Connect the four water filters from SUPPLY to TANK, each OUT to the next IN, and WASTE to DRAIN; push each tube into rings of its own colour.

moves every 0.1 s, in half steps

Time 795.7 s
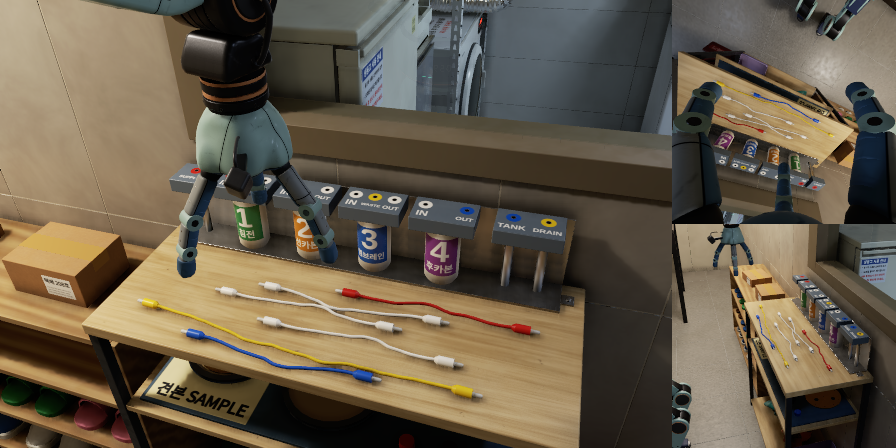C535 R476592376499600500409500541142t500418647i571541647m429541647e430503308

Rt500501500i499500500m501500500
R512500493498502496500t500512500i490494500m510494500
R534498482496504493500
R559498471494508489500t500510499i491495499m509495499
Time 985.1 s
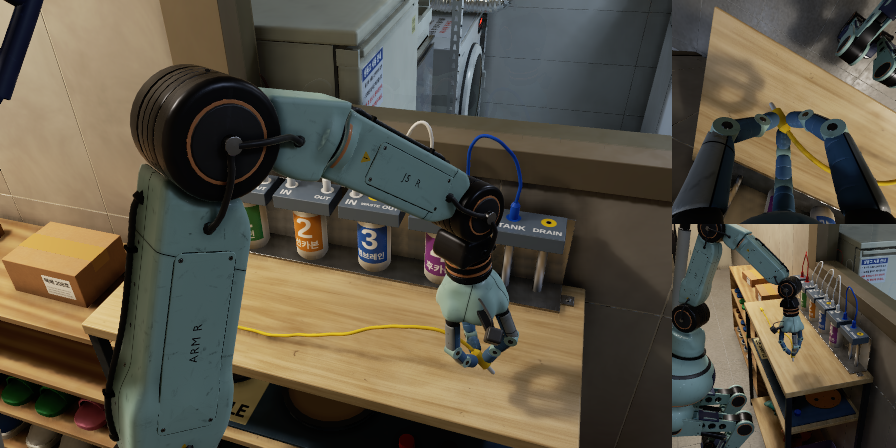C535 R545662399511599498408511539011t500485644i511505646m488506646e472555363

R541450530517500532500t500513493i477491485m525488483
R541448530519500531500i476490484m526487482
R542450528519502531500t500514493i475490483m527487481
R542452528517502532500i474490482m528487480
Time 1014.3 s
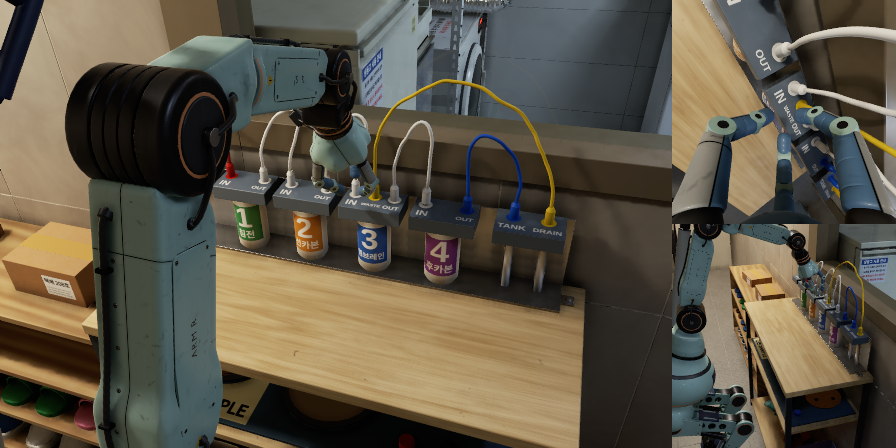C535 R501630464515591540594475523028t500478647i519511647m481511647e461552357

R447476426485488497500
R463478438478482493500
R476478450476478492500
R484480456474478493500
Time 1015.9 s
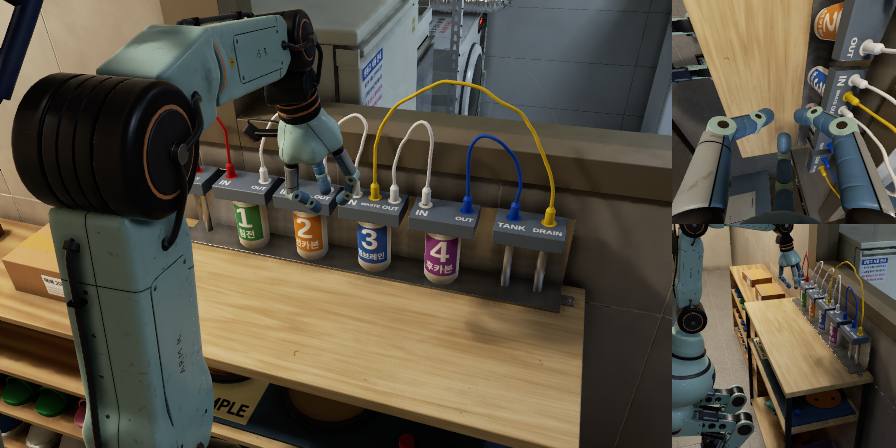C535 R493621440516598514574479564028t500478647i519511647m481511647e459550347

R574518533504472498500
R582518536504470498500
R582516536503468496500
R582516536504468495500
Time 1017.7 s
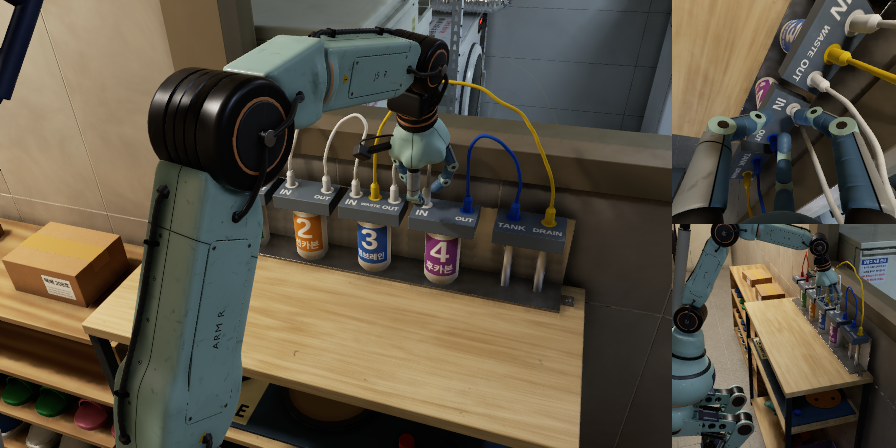C535 R530632460510596526532472591028t500478647i518511647m481511647e474559373

R512518536
R511522533
R507522521501500502500
R503516510
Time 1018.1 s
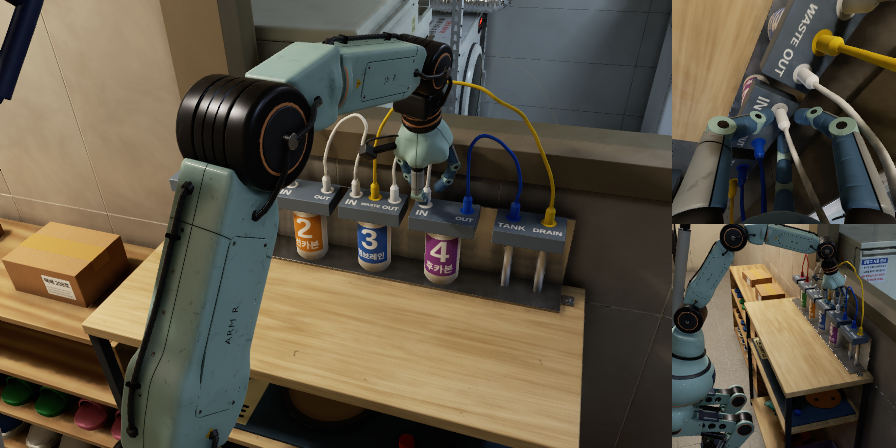C535 R532636466509596526532472591028t500478647i518511647m481511647e478563379

R501510502500500500500
R500506500
hold
hold
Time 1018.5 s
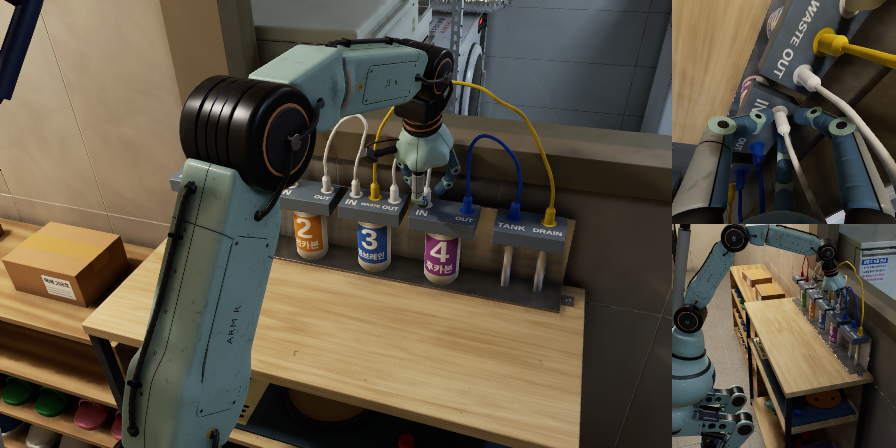C535 R532637467509596526532472591028t500478647i518511647m481511647e478564379

hold
R500502500t500506500i495497500m509494500
hold
Rt500506500i495497500m505497500
Rt500506499i495497499m504498499
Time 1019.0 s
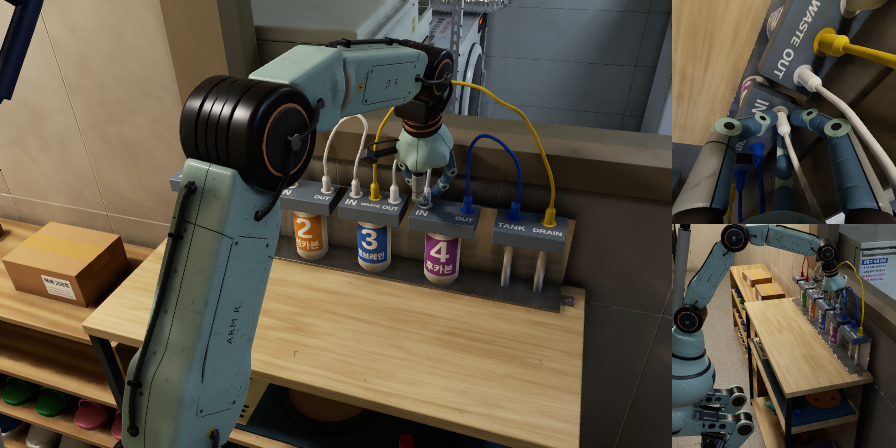C535 R532638467509596526532472591016t500483647i514508647m487507648e478564379

Rt500506497i493495496m509495495
R500502500t500514492i484490489m519489488
R501504502t500516491i482489487m522487485
Rt500519489i478488485m524485482
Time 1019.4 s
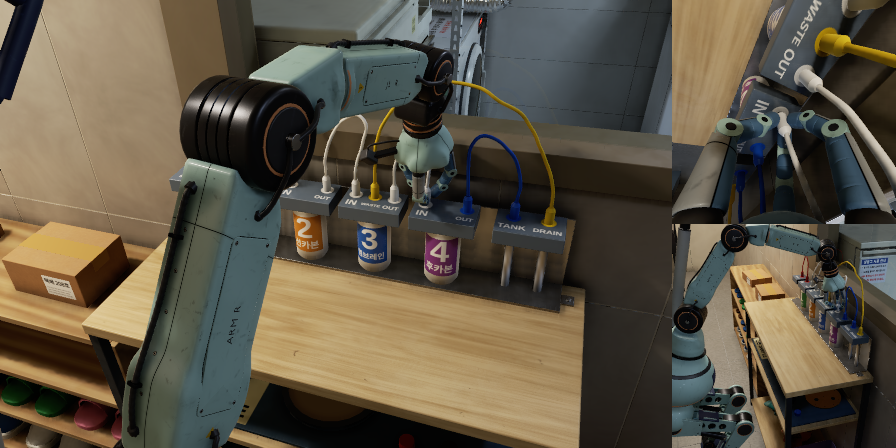C535 R532638467509596526532473591010t500486646i511506645m490507646e478564380

R498502501t500522486i475486480m528483477
Rt500525484i471484476m531481473
Rt500527481i469482472m534479468
R501502502t500530479i466480468m536477464
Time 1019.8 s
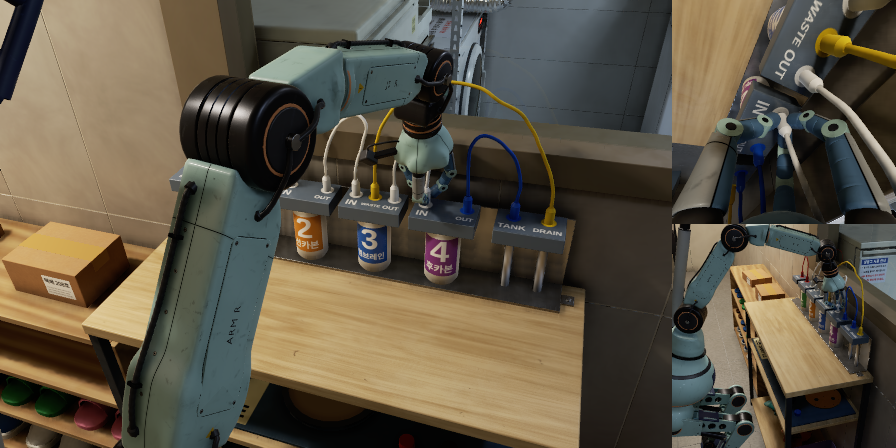C535 R532638467509596526532473591008t500487645i510506645m490507646e478564380

hold
R501508502
R501514502
R501520502
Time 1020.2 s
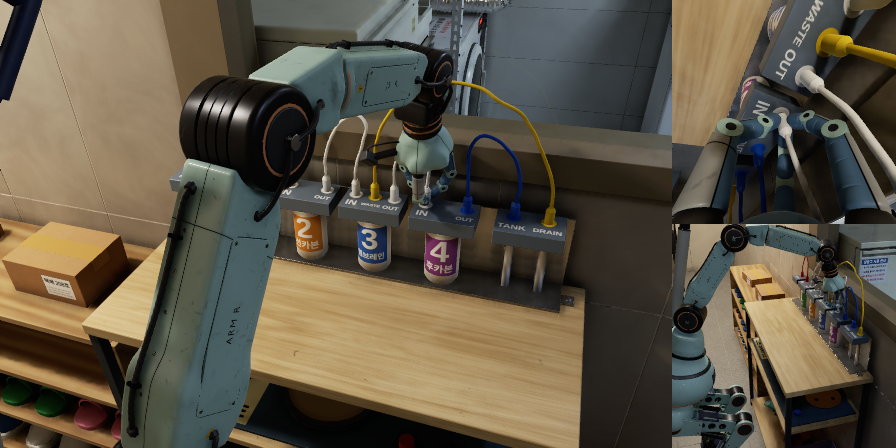C535 R532638466509596526532472591008t500488645i510506645m491507646e478564380

R501526502
R502530504
R502534504
R500540504
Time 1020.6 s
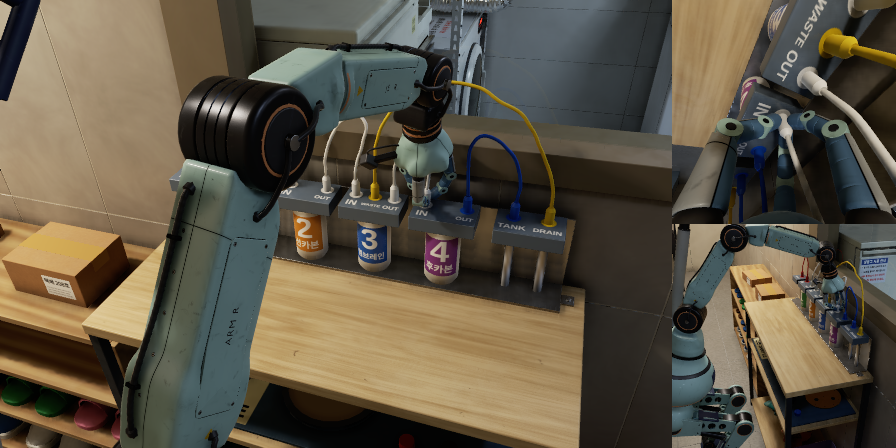C535 R532639466510596527532472590008t500488644i510507644m491508646e478564380

R502536504
R502538504
hold
hold
R503540505
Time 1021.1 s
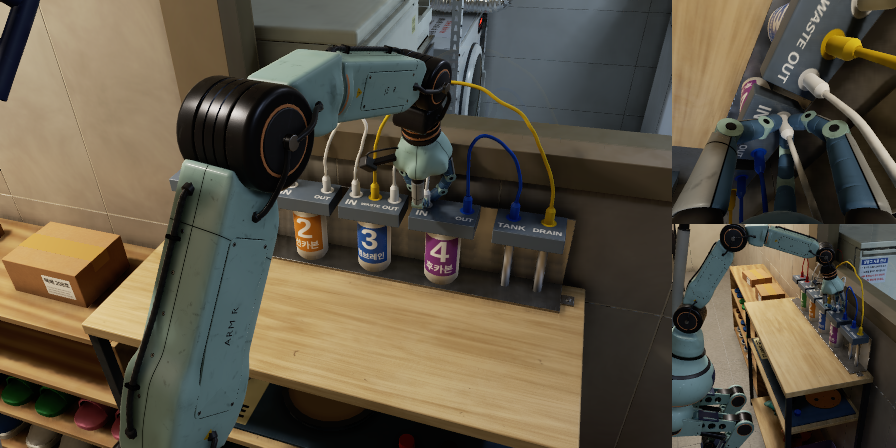C535 R532640466510596527532471590008t500489643i510508644m491509645e478564379

R503544505
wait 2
Rt500526482
hold
R504538507
